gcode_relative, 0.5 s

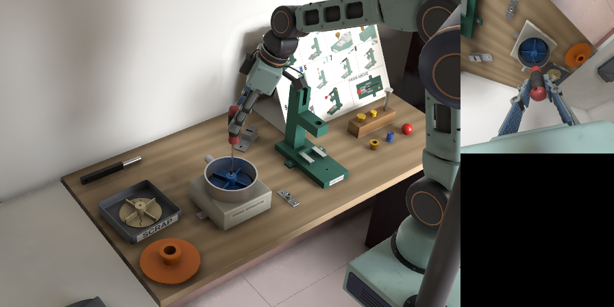R 503 137 1045, 27 26 -93, -73 69 -2, 32. Base. Camera -466 935 1949, 61 -49 -63, -61 -79 3

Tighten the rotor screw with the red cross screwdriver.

G91 G1 X-2.9 Y6.2 Z-0.1 A0.6 B0.4 C-43.8 S0.0
